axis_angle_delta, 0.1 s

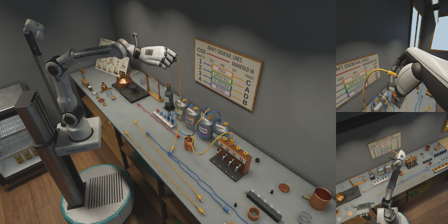R 721 -155 1471, 68 25 -69, 63 -67 38, 1, tips 24 50 154, 26 82 156, 9 64 89, -14 62 79, -32 60 72. Base. Camera 479 -1312 2029, 13 78 -61, 98 -21 -6

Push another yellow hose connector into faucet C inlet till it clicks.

position: -0.6 -0.7 2.6; rotation: -0.44 -0.20 0.87 2.9; gripper: 0.0; thumb: 0.4 2.3 -1.2; index: 0.5 -2.2 -1.3; middle: 0.0 0.0 0.0; ring: 0.0 0.0 0.0; little: 0.1 0.0 0.0
base: 0.0 0.0 0.0
